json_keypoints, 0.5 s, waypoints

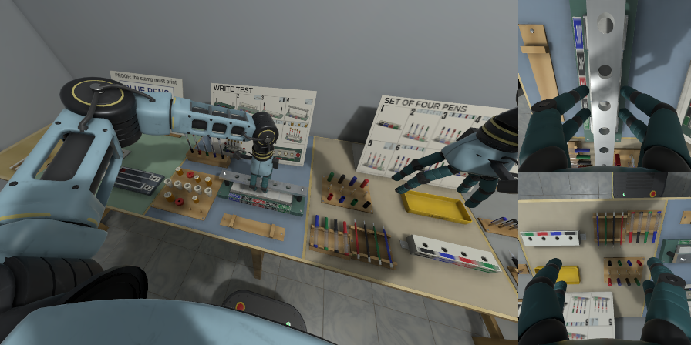R 435 -292 255, 0 0 -100, 0 100 0, 112, tips 19 -66 131, 19 66 131, -19 66 131, -19 -66 131. L 479 104 83, -1 0 -100, 100 1 -1, 41, tips 19 29 130, 19 -29 130, -19 -29 131, -19 29 131. Base. Head 15 50. Camera 128 19 568, 62 17 -77, 26 -97 0
{"right": {"points": [435.5, -292.5, 374.6, 435.2, -358.3, 254.6, 435.2, -226.6, 254.7], "thumb": [18.6, -65.9, 131.1], "index": [18.6, 65.8, 131.2], "middle": [-18.6, 65.7, 131.2], "ring": [-18.6, -65.7, 131.2]}, "left": {"points": [479.7, 103.9, 203.2, 509.5, 104.0, 83.0, 448.5, 103.6, 83.4], "thumb": [18.6, 28.7, 130.2], "index": [18.6, -28.5, 130.5], "middle": [-18.6, -28.6, 130.5], "ring": [-18.6, 28.7, 130.7]}, "base": [0.0, 0.0, 0.000], "head": [0.263, 0.871]}

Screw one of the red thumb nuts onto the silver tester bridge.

{"right": {"points": [435.5, -292.7, 374.5, 435.3, -358.5, 254.4, 435.4, -226.8, 254.5], "index": [18.6, 65.7, 131.2]}, "left": {"points": [460.6, 150.1, 240.8, 491.7, 149.7, 120.6, 428.3, 150.4, 121.0], "thumb": [18.6, 29.7, 131.2], "index": [18.6, -29.1, 130.5], "middle": [-18.6, -30.4, 131.1], "ring": [-18.6, 29.6, 130.7]}, "head": [0.263, 0.870]}
